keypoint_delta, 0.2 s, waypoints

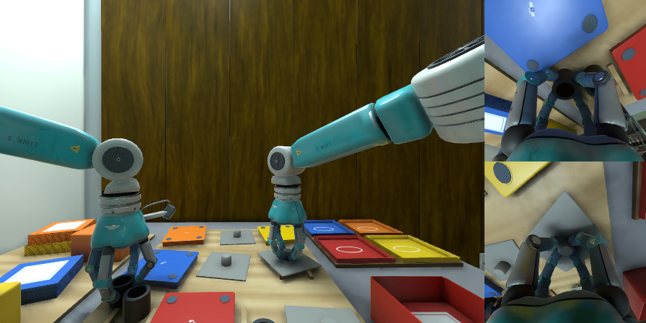R 105 213 434, 0 100 1, 39 1 -92, 18, tips 0 -15 122, 16 0 123, 0 16 122, -15 0 122. L -205 211 317, 1 100 0, 100 -1 9, 31, tips 0 22 122, 22 0 122, 0 -23 123, -22 0 122. Base. Head 0 0. Camera 247, 0 0 100, 100 0 0

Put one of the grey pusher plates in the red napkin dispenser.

R502483497507500485495499513t500517490i473500482m500474483r526500483 L500500500485500498515500501t500485493i478501489m500523488r522501488
